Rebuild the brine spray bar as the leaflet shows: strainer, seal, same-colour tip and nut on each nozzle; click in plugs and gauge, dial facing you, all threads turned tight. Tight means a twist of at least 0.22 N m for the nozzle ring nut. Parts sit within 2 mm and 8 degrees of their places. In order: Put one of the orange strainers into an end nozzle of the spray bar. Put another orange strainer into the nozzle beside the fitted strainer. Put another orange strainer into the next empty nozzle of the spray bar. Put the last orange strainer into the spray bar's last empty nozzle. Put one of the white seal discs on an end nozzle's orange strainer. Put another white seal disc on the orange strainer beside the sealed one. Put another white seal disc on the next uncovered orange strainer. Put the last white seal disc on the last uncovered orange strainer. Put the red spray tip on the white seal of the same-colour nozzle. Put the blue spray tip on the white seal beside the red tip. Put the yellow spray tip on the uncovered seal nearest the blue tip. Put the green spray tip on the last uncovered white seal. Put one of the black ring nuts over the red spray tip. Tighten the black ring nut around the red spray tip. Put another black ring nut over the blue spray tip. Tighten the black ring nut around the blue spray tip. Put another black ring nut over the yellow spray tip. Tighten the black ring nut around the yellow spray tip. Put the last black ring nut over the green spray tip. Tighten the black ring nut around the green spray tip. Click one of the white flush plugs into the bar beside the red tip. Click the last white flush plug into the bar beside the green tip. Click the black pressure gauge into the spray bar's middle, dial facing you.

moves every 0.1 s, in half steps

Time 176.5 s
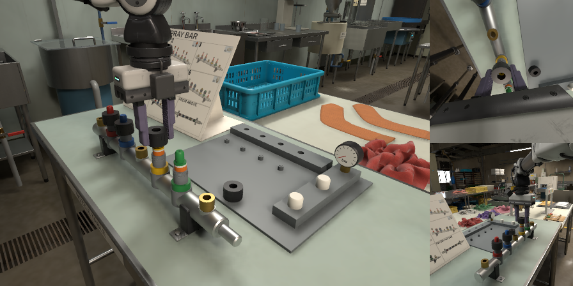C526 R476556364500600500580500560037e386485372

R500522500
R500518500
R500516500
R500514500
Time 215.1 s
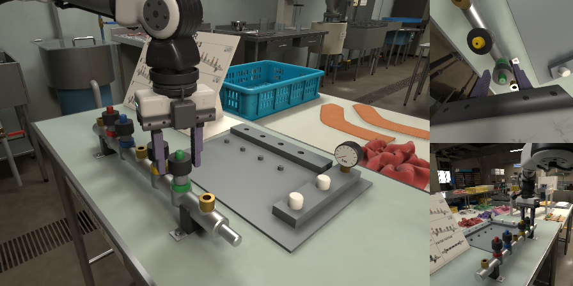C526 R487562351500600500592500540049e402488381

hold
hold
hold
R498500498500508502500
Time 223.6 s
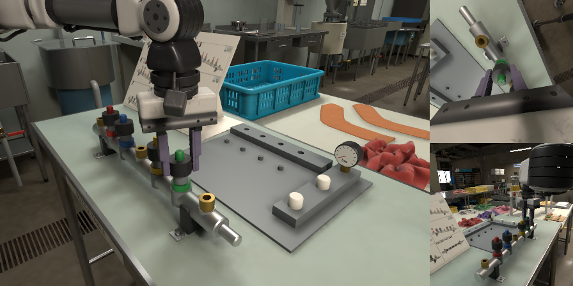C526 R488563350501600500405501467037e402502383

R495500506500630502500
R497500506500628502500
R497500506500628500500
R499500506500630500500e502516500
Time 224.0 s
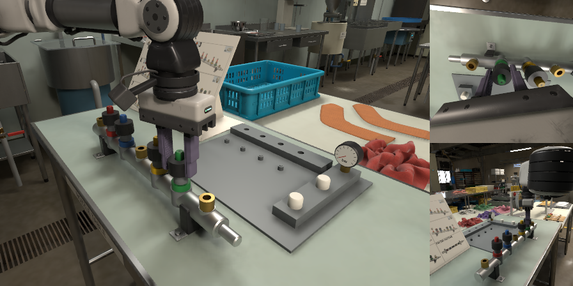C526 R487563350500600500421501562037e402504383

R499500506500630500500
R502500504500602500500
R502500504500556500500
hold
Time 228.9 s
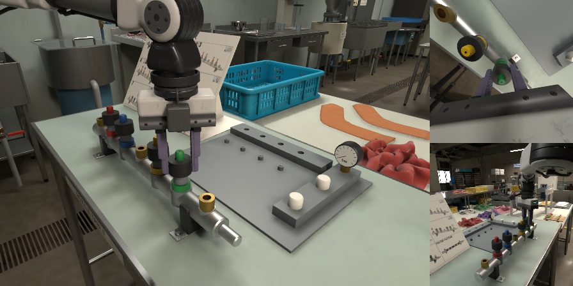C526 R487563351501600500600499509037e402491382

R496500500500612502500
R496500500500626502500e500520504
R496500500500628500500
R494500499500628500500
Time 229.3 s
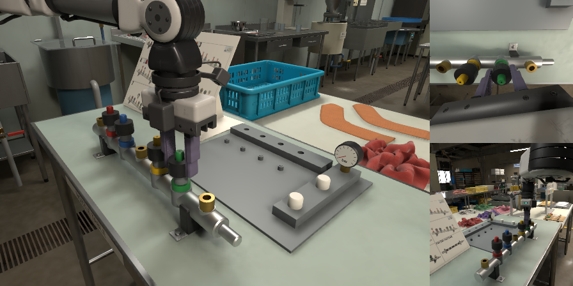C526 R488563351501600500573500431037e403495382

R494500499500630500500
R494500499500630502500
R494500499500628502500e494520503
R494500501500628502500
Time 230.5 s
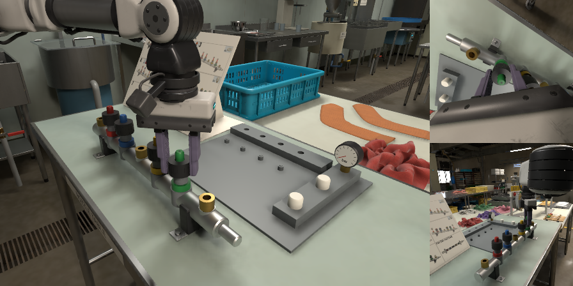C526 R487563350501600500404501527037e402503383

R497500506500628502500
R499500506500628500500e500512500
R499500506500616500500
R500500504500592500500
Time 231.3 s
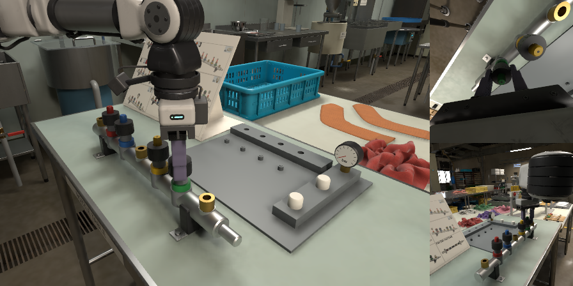C526 R487563350500600500490500600038e403506383

hold
hold
R500500502500504500517
hold
hold
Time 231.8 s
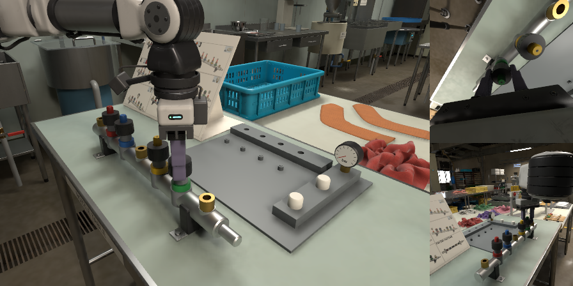C526 R487563351500600500492500600038e403506383

hold
hold
hold
hold
hold
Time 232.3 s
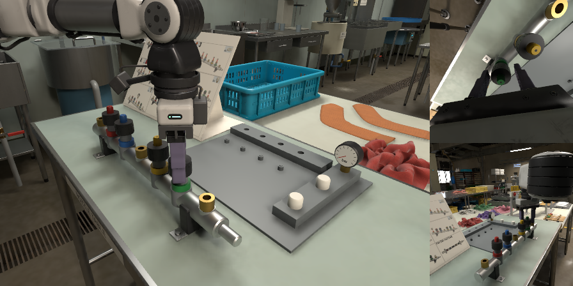C526 R487563351500600500493500600054e402506383

R500478500
R498454502500498500500
R491440511500486500500
R480442524500470500500
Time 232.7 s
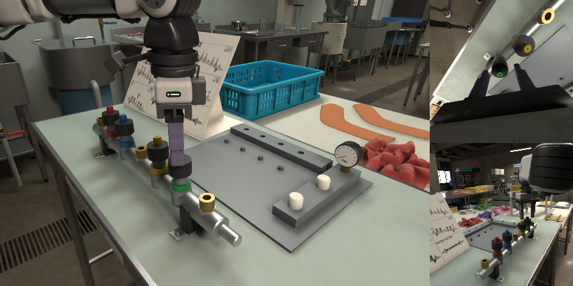C526 R486554352500600500487500599054e401502383

R461456546500448500500
R445472565500430500500
R439486572500418502500
R439492572500414502500
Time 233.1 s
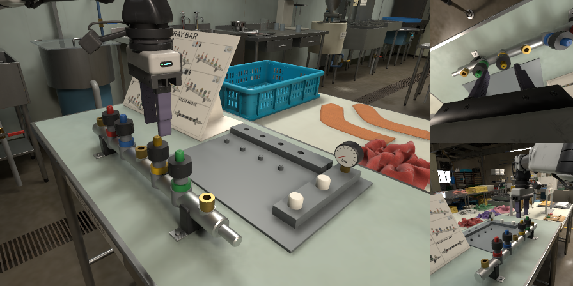C526 R475549365500600500441500581054e387498376

R441496570500412500500
R441496570502414500500
R439496572502414502500
R436498574500416502500e454496461
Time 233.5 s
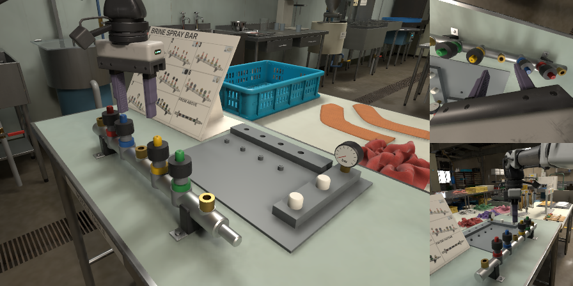C526 R463548379500600500405500533054e375496367

R439510572500424500500e461508466
R445522565500436500500
R464534543502458500500
R482536520502480500500
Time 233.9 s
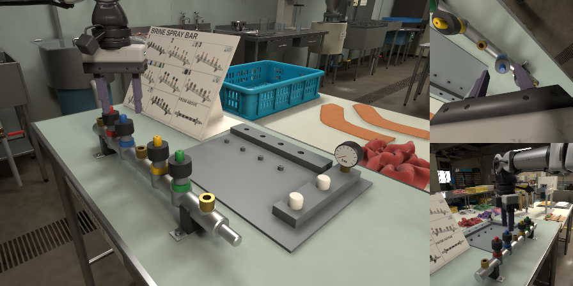C526 R454553391500600500400500494054e368498361

R495524506
hold
R502500500500500500500
hold
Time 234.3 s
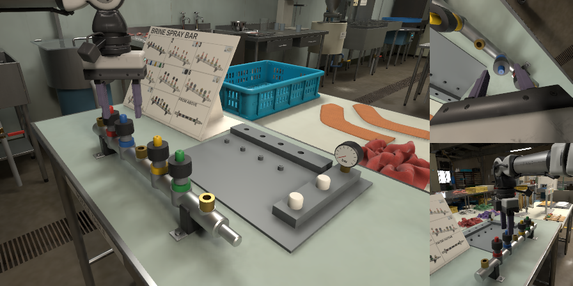C526 R453555391501600500400501493054e368500361

R500500500
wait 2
R500514500
R500528500
R500536500
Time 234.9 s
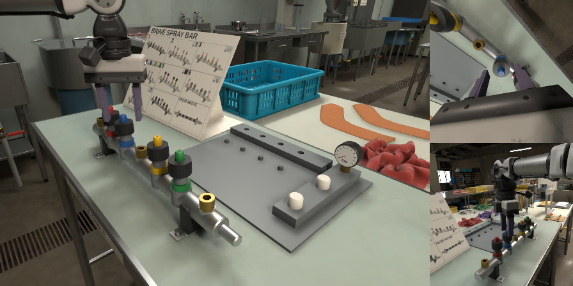C526 R453557391500600500400500493054e368501361

R502532500
R500524500
R500514500
hold
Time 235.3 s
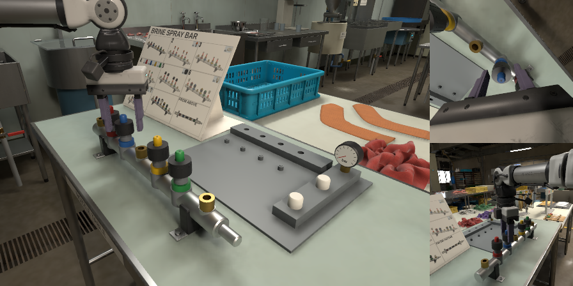C526 R453562391500600500400500493054e367503361

hold
hold
R500500500500500500470
hold
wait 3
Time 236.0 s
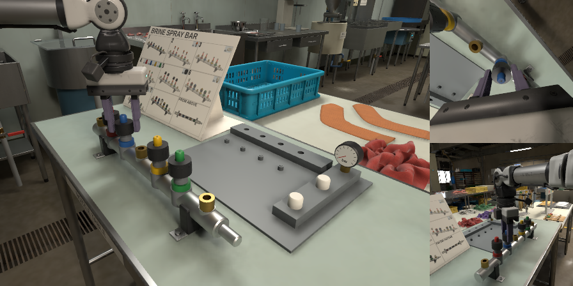C526 R453563391500600500400500493038e367503361

hold
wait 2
R500500500500512500500
R500500500500534500500
R500500500500552500500
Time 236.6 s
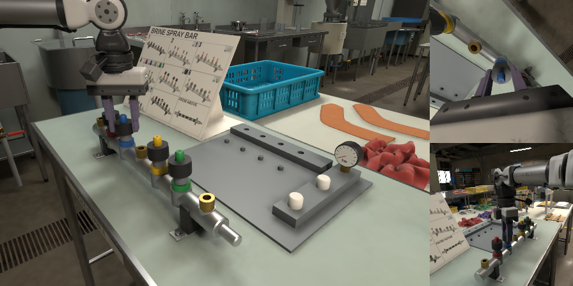C526 R453563391500600500400500501038e367503361

R500500500500560500500
R500500500500548500500
R500500500500528500500
hold
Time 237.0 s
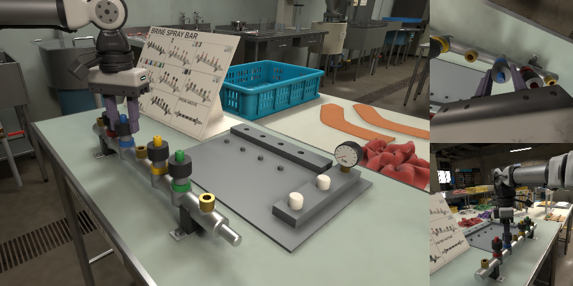C526 R453563391500600500405500531037e368504361

hold
R500500498500524500500
R500500498500542500500
R500500500500536500500
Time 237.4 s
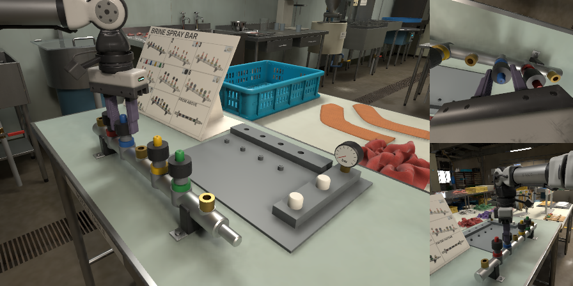C526 R453563391500600501410500544038e368504361

hold
hold
hold
R500500498500504500512
hold
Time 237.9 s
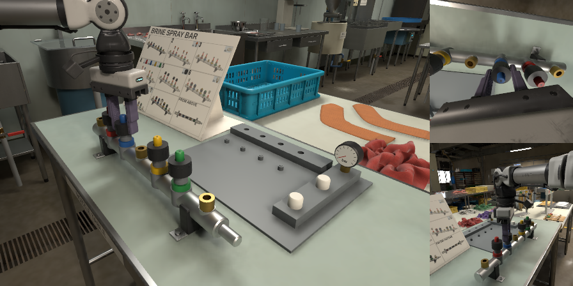C526 R454563391500600500413500550037e368504361

hold
hold
hold
hold
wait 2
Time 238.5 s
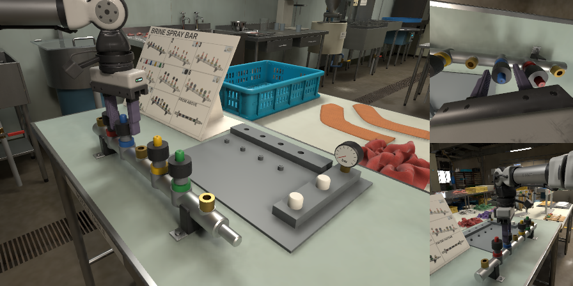C526 R454563391500600500414500551049e368504361

R500474502
R502448500
R520436496500496500500
R545444488500494500500
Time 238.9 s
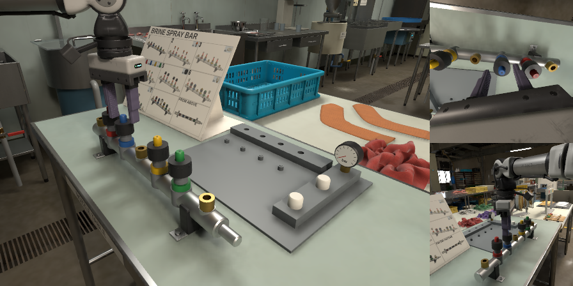C526 R455555391500600500413500550049e369500362

R578464482500492502500
R603484474500490502500
R618500470500488500500
R617508472500488500500
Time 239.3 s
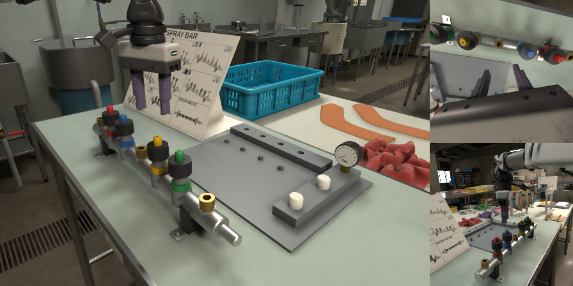C526 R474550386500600500410500544049e384495373

R615514471500488500500
R615518471500486500500
R618522470500486498500
R615524471500484498500
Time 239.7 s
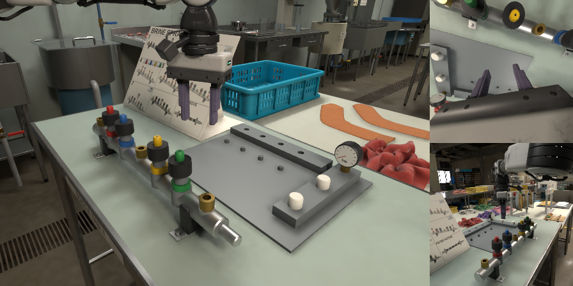C526 R494553381499600500407499536049e407494384

R613526471500484498500
R613528471500486500500
R613532471502486500500
R613534471502486498500
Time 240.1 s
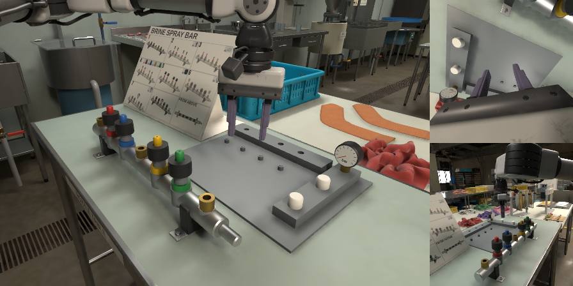C526 R520559374499600500403499525049e431496387

R613534473500488498500
R613534473500488498500
R611536473500488500500
R603536472502490500500
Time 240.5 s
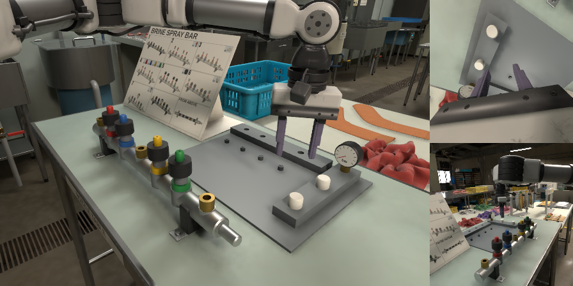C526 R543566368499600500401499516049e455500385

R576538479
R547536489500498498500
R520524498
hold
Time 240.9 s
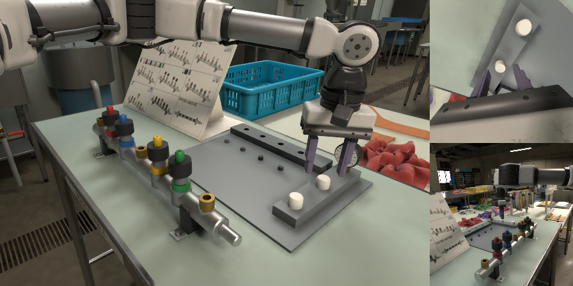C526 R554573365499600500401499514049e466504381

hold
hold
hold
R500506500500500500493
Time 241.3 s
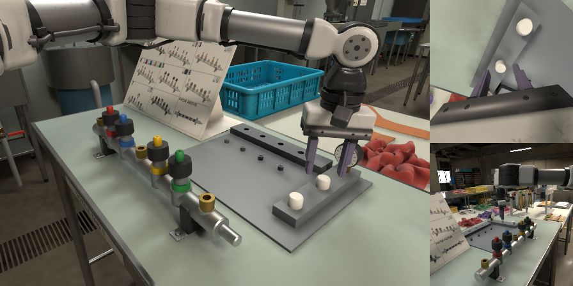C526 R554573365500600500401500514049e466504381

R502510500
R502510500
R502506500
R500518500
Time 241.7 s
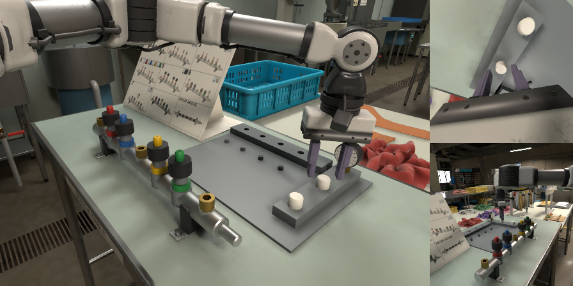C526 R555574365500600500401500514042e466505381

R500530500
R498528500
R500516498
hold
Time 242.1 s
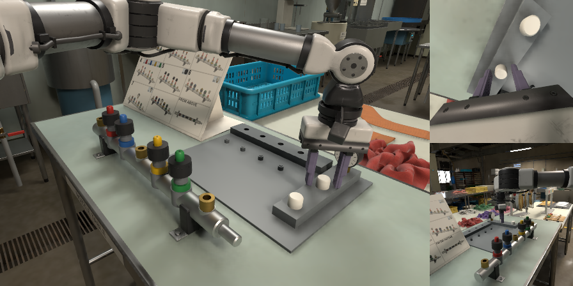C526 R555579365500600500401500514042e467507381

hold
hold
R500500502500500500470
hold
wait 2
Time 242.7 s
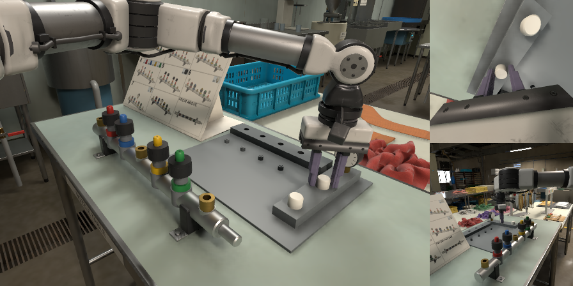C526 R555579365500600500401500514031e467508381

hold
hold
R500496498
R498480500
R496462502
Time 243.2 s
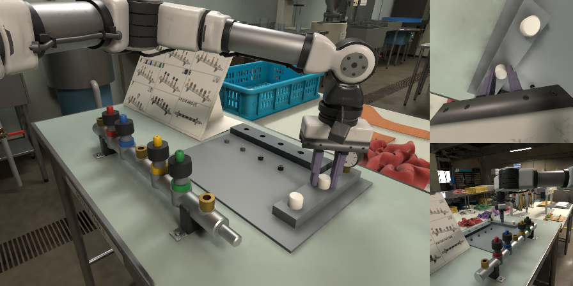C526 R555578365500600500401500514025e467507381

R477458514e469482511
R453464525e452486517
R428474541
R411482549500500500500
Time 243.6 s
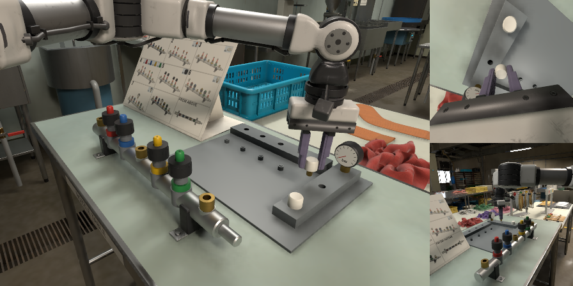C526 R546570370500600500401500514025e458503384

R400488554
R398486556
R398486556
R400486554
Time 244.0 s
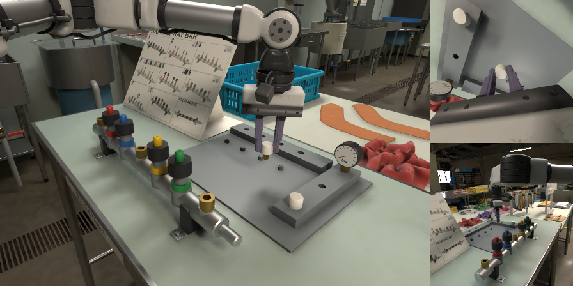C526 R526568381500600500401500514025e436501388

R400486554
R400486554
R398488552
R398488552
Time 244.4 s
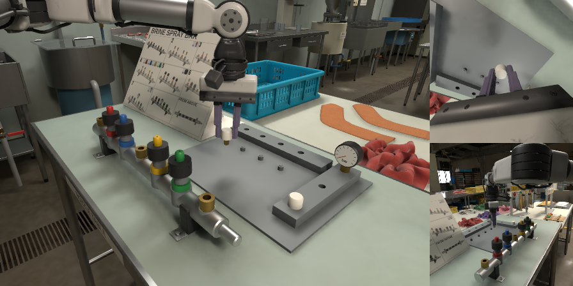C526 R508565391500600500401500514025e416499386

R397486550
R397486550
R397486548e411500467
R397486546498500500500
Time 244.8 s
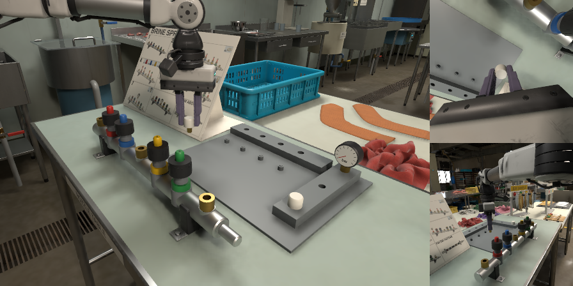C526 R485562402500600501401500514025e397497381

R395488544
R394488540
R392486535
R390486533
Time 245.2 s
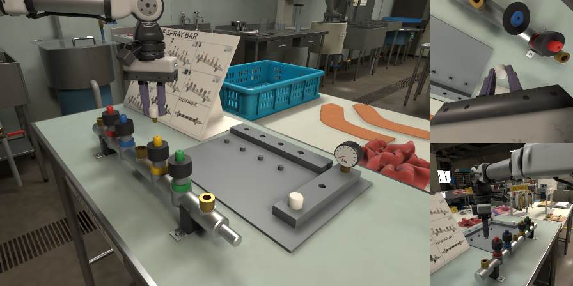C526 R463560410500600500401500514025e381497372

R388486531
R389488527
R393490524500500500500
R401494522
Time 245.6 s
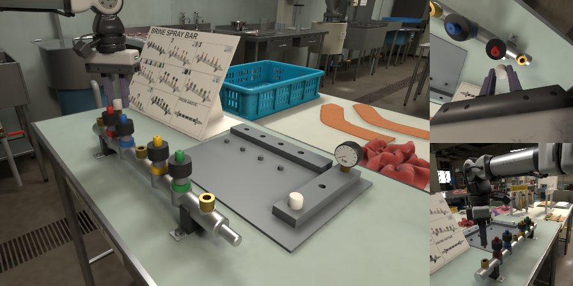C526 R444557415500600500401500514025e369496362

R428504515
R459514510
R483514504
hold
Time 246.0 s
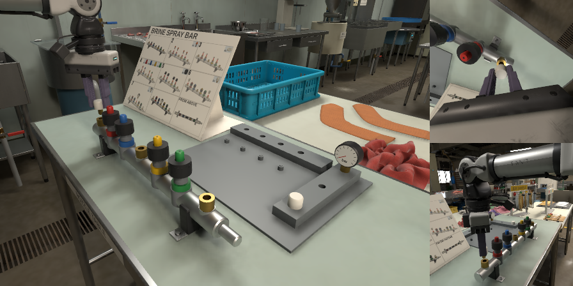C526 R431559418500600500401500514025e364498357

hold
hold
hold
R502506498
R502514496
